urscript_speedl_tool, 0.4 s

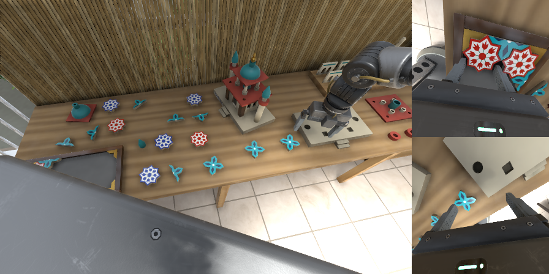R 393 558 385, 0 100 0, 97 0 -25, 110. L -571 616 179, 0 100 0, -18 0 98, 63. Base. Head 17 57. Camera 645, 0 84 54, 100 0 0

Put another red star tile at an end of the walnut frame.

speedl(in_tool([0.000, 0.000, 0.000, 0.00, 0.00, 0.00]), a=5) # right
rq_move(0) # right
speedl(in_tool([-0.011, 0.001, -0.042, 0.02, 0.00, 0.00]), a=5) # left
rq_move(172) # left
set_base([0.000, 0.000, 0.000])
set_head([0.00, 0.00])
